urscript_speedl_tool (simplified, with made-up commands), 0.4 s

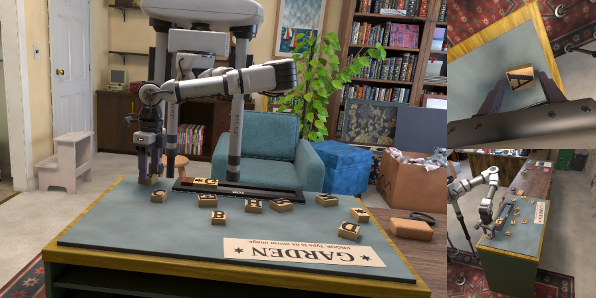R -189 338 1000, -1 100 0, 28 0 96, 61. Base. Camera 1137, 2 25 97, 100 -8 0

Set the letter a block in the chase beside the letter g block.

speedl(in_tool([0.000, 0.000, 0.015, 0.00, 0.00, 0.00]), a=5)
rq_move(159)
set_base([0.000, 0.000, 0.000])
